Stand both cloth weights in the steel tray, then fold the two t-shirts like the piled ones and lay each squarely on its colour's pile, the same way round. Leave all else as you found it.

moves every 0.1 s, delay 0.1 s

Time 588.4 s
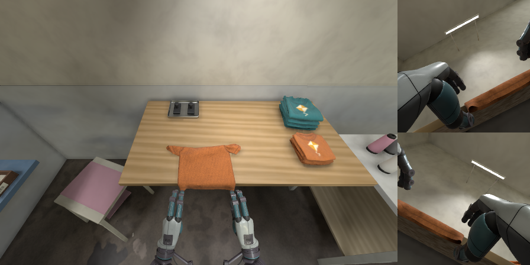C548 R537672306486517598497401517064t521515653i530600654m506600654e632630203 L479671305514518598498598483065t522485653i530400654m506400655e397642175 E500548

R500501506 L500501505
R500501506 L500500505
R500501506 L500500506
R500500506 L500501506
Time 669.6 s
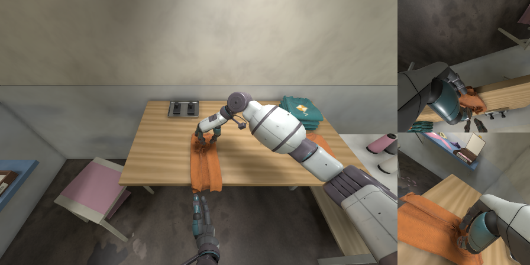C548 R510650369497600500400497499018t521538653i530577655m506578654e612612291 L499661300482486597477404482037t522471654i530414654m506414654e421650174 E500548

hold
hold
R505498496500503502500
R509496492500506503500
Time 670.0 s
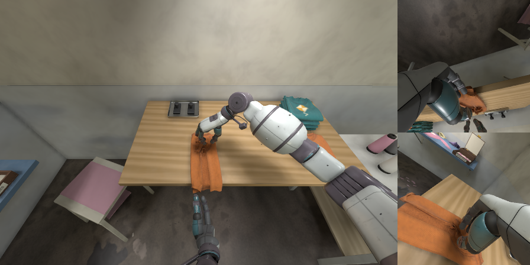C548 R510650369497600500400497500018t521538653i530577655m506578654e613612291 L499661300482486597477404482037t522471654i530414654m506414654e421650174 E500548

R514494488501509505500
R517492486501512506500
R519492485501513507500
R519492485502513507500
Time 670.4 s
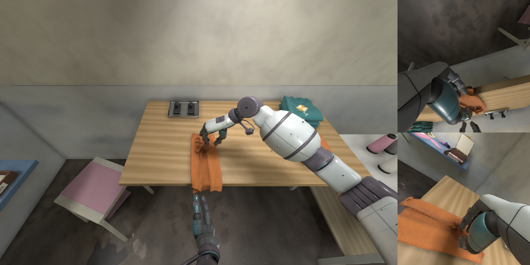C548 R516647364489599502402489515018t521538653i530577655m506578654e624614278 L499661300482486597477404482037t522471654i530414654m506414654e421650174 E500548

R519492485502513507500
R518492485501512507500
R514494488501509506500
R508496493501506504500
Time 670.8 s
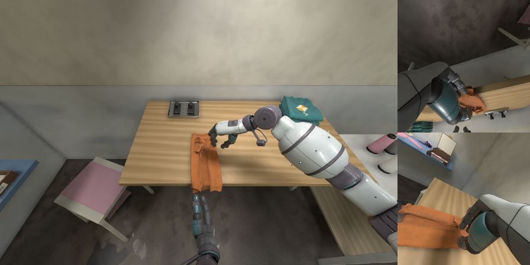C548 R524643358480598507408478533018t521538653i530577655m506578654e635613264 L499661300483486597477404482037t522471654i530414654m506414654e421650174 E500548

R504498497
hold
hold
hold
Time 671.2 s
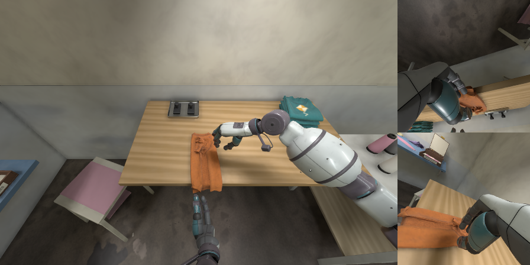C548 R526642356478597509410476536018t521538653i530577655m506578654e636613262 L499661300482486597477404482037t522471654i530414654m506414654e421650174 E500548

R502500497501502501500t500498500i500503500m500502500 L499500499500500496500t500501499i500498500m500498500
R504499493502503503500t500495500i500506500m500505500 L499500499500500491500t500504499i500495500m500495500
R507498488503504505500t501492500i500509500m500508500 L498499498500500487500t500508500i500492500m500492500
R509497485504506507500t501490500i500510500m500510500 L497498497500500484500t500510500i500490500m500490500
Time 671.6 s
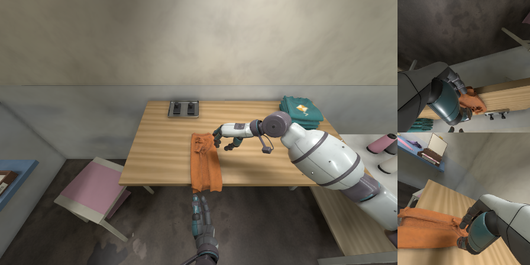C548 R526642355476596510411474538023t521536653i530580655m506580654e638613259 L498661300481488597471406483040t522472653i530412654m506412654e420650173 E500548

R509498484505507507500t500489500i500511500m500511500 L497499497500500483500t500510500i500491500m500490500
R509498485505506507500t500488500i500511500m500511500 L497500497500500483500m500494500
R508499485505506507500t500488500i500511500m500511500 L497499498500500482500
R508500484504506507500 L497499498500500482500
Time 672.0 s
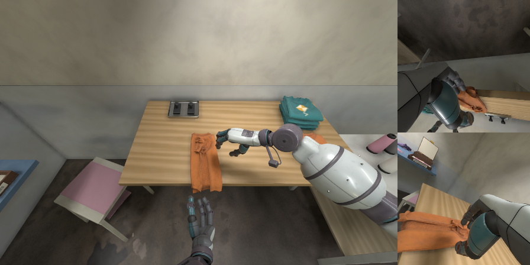C548 R530640348466592521419461544052t521522653i530595655m505595654e646612242 L497661299478493597446418482063t521483653i530401654m506400654e413646169 E500548

R508500484504506507500e513492469 L497500498500500483500
R507500485505506507500e511492470 L497500498500500483500
R506501484505506507500 L497499498500500483500
R506501484504507507500 L497499499500501483500
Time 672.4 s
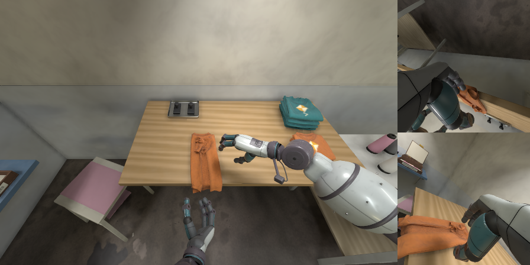C548 R533640343460587529427451548064t521516653i530600655m505600654e650609232 L496661298477499597428433482064t521484653i530400654m506400654e409644167 E500548

R505501484504507507500 L497500499500501483500
R504501484505506507500 L497500499501500483500
R503501484505506507500 L498500499500500483500
R503502484505506507500 L498500499500500482500
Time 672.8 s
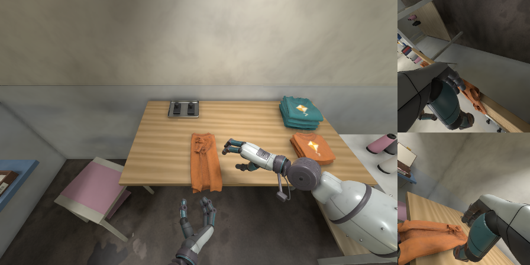C548 R535640335454579540439439551064t521516653i530600655m505600654e653608216 L495661298478506597412457483064t522484653i530400654m506400654e405639161 E500548

R502503482506506506500 L497500500500500482500
R502504482507506505500 L497501500499500483500
R502505481507506505500 L497501500499500483500
R502506481507506505500 L497501500499500483500
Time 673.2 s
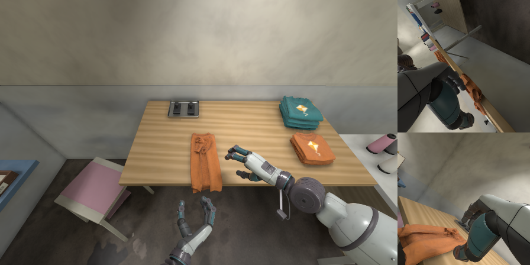C548 R536641329451572550449430550064t521516653i530600655m505600654e651608206 L494661298480512597404479483064t522484653i530400654m506400654e407637155 E500548

R502507480506507505500 L497501500499500483500
R502508480506507505500 L497502500499500483500
R501509480507506505500 L497502500499500483500
R501510481507506505500 L497503500499500483500
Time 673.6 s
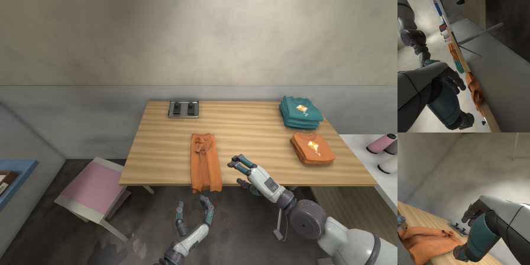C548 R537643320452561562461421547064t521516653i530600655m505600654e649608191 L493662298485519597402507483064t522484653i530400654m506400654e416634146 E500548

R501511483506506505500 L498503501499500483500
R500510483506506505500 L498503500499500483500
R500510484507506505500 L498502500500500483500
R500511485507506505500 L498502500499500483500
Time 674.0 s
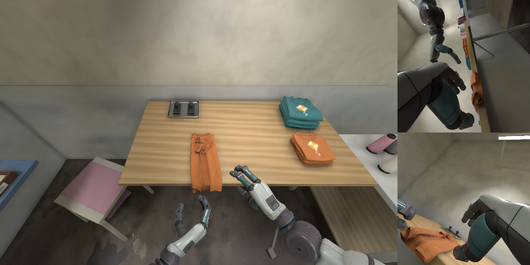C548 R538647313453551572471414542064t521516653i530600655m505600654e646609184 L492663298491524597407533483064t522484653i530400654m506400654e424633141 E500548

R500510488506506505500 L498503500499500483500
R499510490506506504500 L498503500499500483500
R499510491505505503500 L499503500499500483500
R498510492505503502500 L499502501499501483500
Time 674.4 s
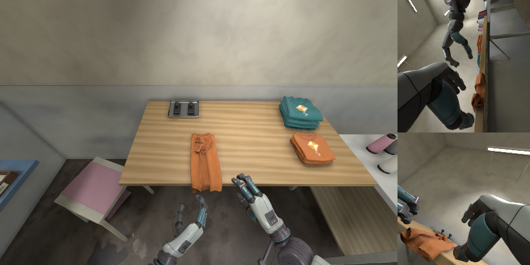C548 R538651308457540581481409535064t521516653i530600655m505600654e641614179 L492664298499527596419556483064t522484653i530400654m506400654e430633140 E500548

R497509492504502502500e494507499 L499503501499502483500
R496510493504503502500e492509498 L500503501499502483500
R494511493504503502500e489511497 L500503501499501483500
R493511493504502502500e487512497 L500503501499501482500
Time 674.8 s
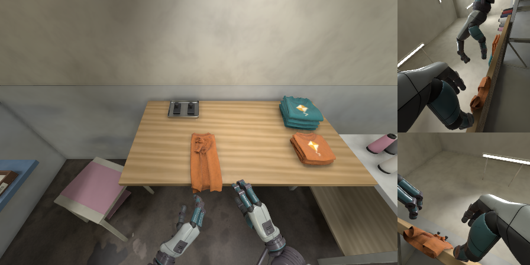C548 R537654304460533585485406530064t521516653i530600655m505600654e637617177 L492665298508528596435575484064t522484653i530400654m506400654e431634141 E500548

R492511494504502502500e486513497 L501503501499502482500
R492512495504503502500 L501504501499502483500
R490513496505503502500 L501504502499502483500
R488514496505502502500 L502505502499502483500
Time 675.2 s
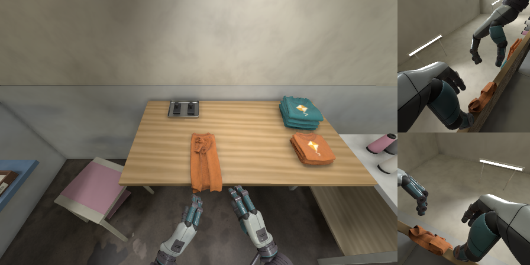C548 R534659302462527588489404525064t521516653i530600655m505600654e632622176 L492667298517527595454587484064t522484653i530400654m506400654e433636143 E500548

R488515497504502502500 L503505502499502483500e503507509
R487516499503502502500 L503505502499501483500e497508512
R484516501503502501500 L505506504499502485500e490510517
R481516502502502500500 L506507507500503487500e489512521
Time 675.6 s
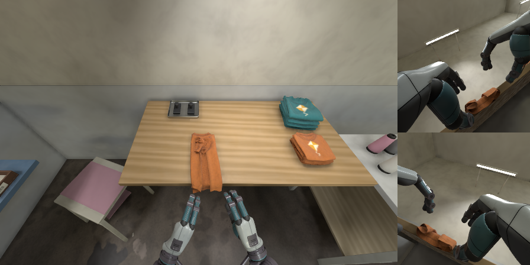C548 R529665301464520591493402519064t521516653i530600655m505600654e623630177 L494668299526522594478596483064t522484653i530400654m506400654e433639148 E500548

R482514504501501500500 L506506508500502490500e495511518
R486511503 L506505508500501493500e500508513
R493506502500500500500 L504503504500501496500e502504507
hold
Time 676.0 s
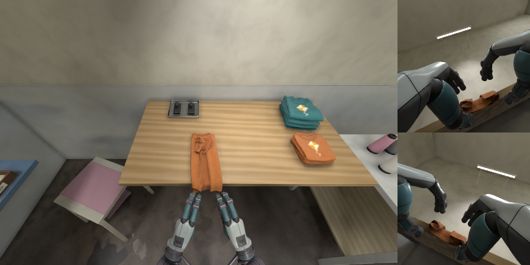C548 R522670302466518592494402517064t521516653i530600655m505600654e616636178 L497671302533518593493598484064t522484653i530400654m506400654e431643155 E500548

hold
L500500500
R500500501 L500500501
R499500505 L501499505
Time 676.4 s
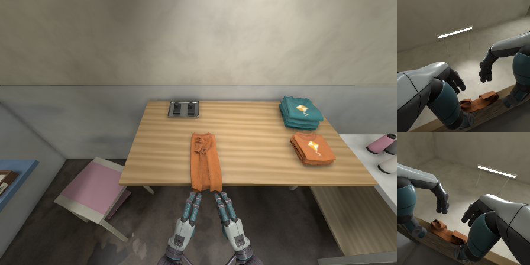C548 R521671302466518592494402517064t521516653i530600655m505600654e615637178 L497671302533517593494598484064t522484653i530400654m506400654e431644156 E500548

R498501510 L501499511
R498502516 L500499517
R498502521 L500499521
R499501523 L500500522
